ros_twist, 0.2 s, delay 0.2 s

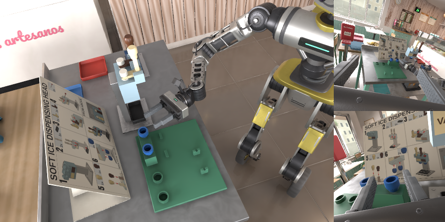R 572 -328 110, 98 -21 2, -21 -98 -4, 50. L 348 337 395, 59 -80 -7, -80 -60 8, 110. Camera 895 131 833, -41 -48 -78, -66 75 -11

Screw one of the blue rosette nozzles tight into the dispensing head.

right_twist: {linear: {x: 0.104, y: -0.023, z: -0.042}, angular: {x: -0.03, y: 0.05, z: -0.03}}
right_gripper: {position: 0.050}
left_twist: {linear: {x: 0.000, y: 0.000, z: 0.000}, angular: {x: 0.00, y: 0.00, z: 0.00}}
left_gripper: {position: 0.110}
